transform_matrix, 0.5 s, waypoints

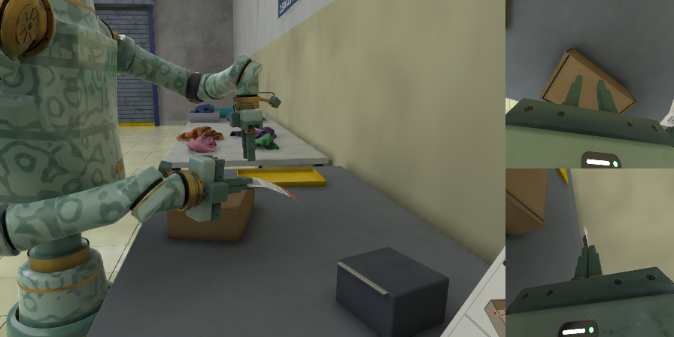R 416 -116 156, 80 60 -10, 10 2 99, 0. L 446 135 162, 3 0 -100, 19 -98 1, 28. Base. Camera 362 -832 353, 9 97 -23, 100 -10 0
right matrix: -0.594 0.104 0.798 0.416 0.803 0.023 0.595 -0.116 0.043 0.994 -0.097 0.156; gripper: 0.000
left matrix: 0.981 0.191 0.035 0.446 0.191 -0.982 0.001 0.135 0.034 0.005 -0.999 0.162; gripper: 0.028
base: 0.000 0.000 0.000

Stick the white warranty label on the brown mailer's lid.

right matrix: -0.563 0.084 0.822 0.395 0.825 0.014 0.564 -0.069 0.036 0.996 -0.077 0.155
left matrix: 0.981 0.190 0.037 0.446 0.191 -0.982 -0.001 0.135 0.036 0.008 -0.999 0.162
base: 0.000 0.000 0.001
